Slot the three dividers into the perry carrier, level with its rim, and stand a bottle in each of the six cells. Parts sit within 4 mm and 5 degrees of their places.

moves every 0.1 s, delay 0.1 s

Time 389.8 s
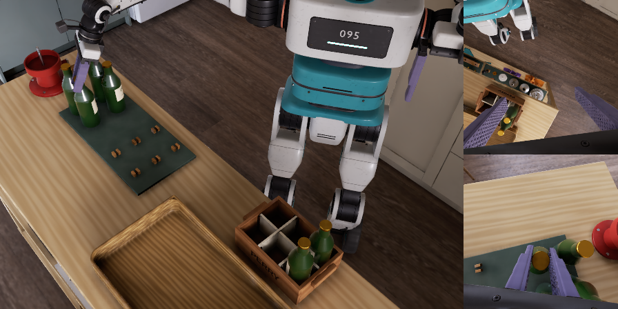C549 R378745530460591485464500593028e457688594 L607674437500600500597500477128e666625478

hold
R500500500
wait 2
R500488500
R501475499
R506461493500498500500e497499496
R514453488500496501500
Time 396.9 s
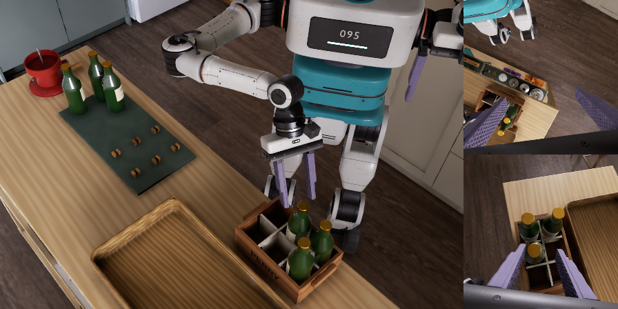C549 R532729418514590459405500467057e463681490 L607674437500600500597500477128e666625478

R453497526501513500500
R452500526501513500500
R452501526501514501500e475499537
R453500527500514501500e478498539
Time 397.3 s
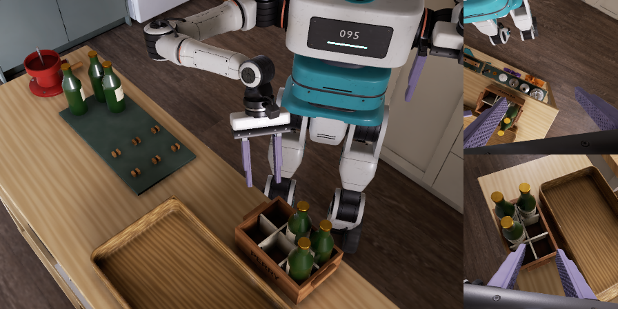C549 R511729429505590457401500487057e451681506 L607673437500600500597500477128e667624478

R453500527500514500500e480499542
R452501527501514500500
R453500528501513500500
R454500529501513500500
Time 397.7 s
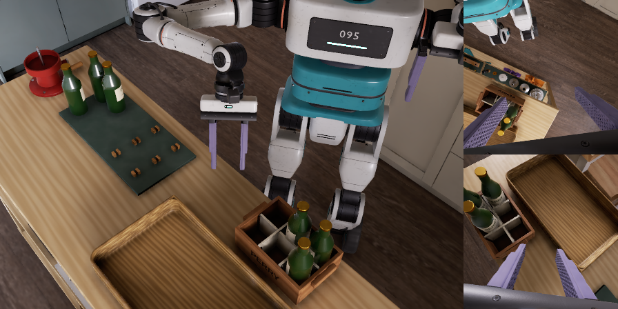C549 R490729442497590457400500508057e442681526 L607674437500600500597500477128e666625478

R455500530501514500500
R456501532501514501500
R456500533501514501500
R457500533500514500500
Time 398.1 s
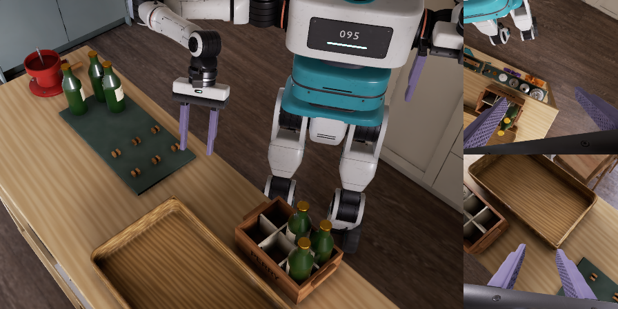C549 R470729455488590459404500529057e440683546 L607674437500600500597500477128e666625478

R458500534500514500500
R458500536501514500500
R459500537501514501500
R461500538500514501500
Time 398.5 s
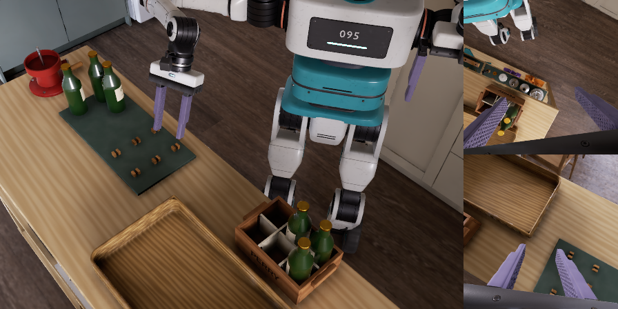C549 R451729471479591463413500549057e443683566 L607674437500600500597500477128e666625478

R462500539500514500500e514503540
R463500540501514500500e514504536
R464500541501514500500e518504533
R465500542500514500500e519504531
